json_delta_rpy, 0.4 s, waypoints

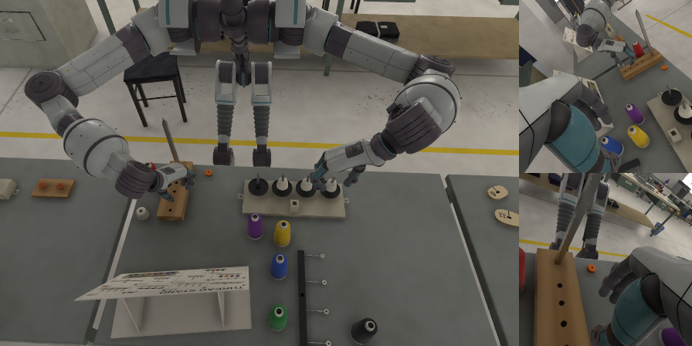R 583 -172 886, -1 1 -100, -81 59 1, 47, tips 22 25 153, 34 92 154, 9 91 155. L 685 315 1126, 1 0 -100, -8 100 0, 46, tips 21 -25 153, 34 -91 155, 9 -92 154. Base. Camera 1183 134 1850, -58 -2 -81, -5 100 0

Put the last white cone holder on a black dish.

{"right": {"position": {"x": 43.6, "y": -132.1, "z": -27.8}, "rotation": {"roll": -0.4, "pitch": 0.0, "yaw": 6.0}, "thumb": {"thumb_x": -0.1, "thumb_y": 0.1, "thumb_z": 0.0}, "middle": {"middle_x": 0.0, "middle_y": -0.2, "middle_z": 0.0}}, "left": {"position": {"x": 0.1, "y": 0.0, "z": 0.2}, "thumb": {"thumb_x": 0.0, "thumb_y": -0.1, "thumb_z": 0.0}, "middle": {"middle_x": 0.0, "middle_y": -0.5, "middle_z": -0.1}}, "base": {"forward": 0.1, "left": 0.0, "turn_left": 0.0}}
